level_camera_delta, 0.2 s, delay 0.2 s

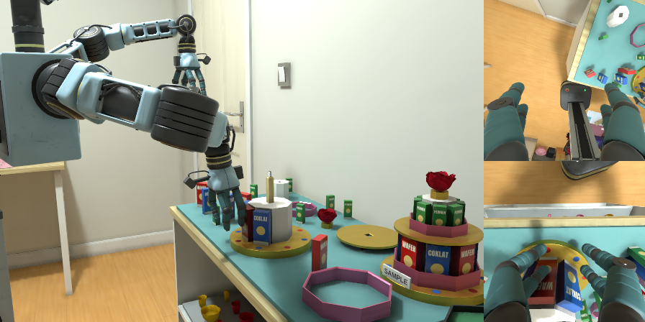R -38 320 982, 13 99 6, -39 0 92, 50, tips 19 -33 131, 19 33 131, -19 33 131, -19 -33 131. L -180 27 1438, 0 100 0, 63 0 -78, 112, tips 19 66 131, 19 -66 131, -19 -66 131, -19 66 131. Base. Camera 398, 0 18 98, 100 2 0

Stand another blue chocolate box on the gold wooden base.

R478454501499508503501t500500500i500500500m500500500r500500500 L500500500500500500500 B500500500
